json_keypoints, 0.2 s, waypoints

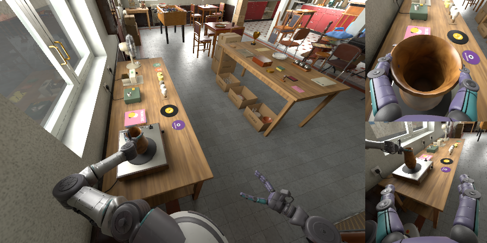R 285 -95 1170, 31 92 -23, 95 -31 2, 83, tips 0 -50 96, 8 49 97, -8 49 97. L 306 504 1027, 66 61 -44, 68 -73 0, 79, tips 0 47 96, 8 -46 96, -8 -42 97. Camera 50 40 1641, 59 33 -74, 49 -87 0
{"right": {"points": [248.1, -206.2, 1197.8, 235.7, -79.4, 1169.1, 333.8, -111.4, 1171.1], "thumb": [0.0, -49.8, 96.1], "index": [7.6, 49.0, 96.9], "middle": [-7.6, 49.0, 96.9]}, "left": {"points": [227.1, 430.5, 1080.0, 339.9, 467.2, 1027.1, 272.3, 540.1, 1026.9], "thumb": [0.0, 46.9, 96.2], "index": [7.6, -45.7, 96.4], "middle": [-7.6, -42.0, 96.9]}}

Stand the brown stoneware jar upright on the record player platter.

{"right": {"points": [247.7, -207.1, 1197.7, 235.4, -80.3, 1169.1, 333.5, -112.3, 1171.1]}, "left": {"points": [226.8, 429.2, 1077.3, 334.6, 471.5, 1024.7, 277.2, 533.4, 1024.6], "thumb": [0.0, 23.9, 98.2], "index": [7.6, -22.7, 98.4], "middle": [-7.6, -21.0, 97.9]}}
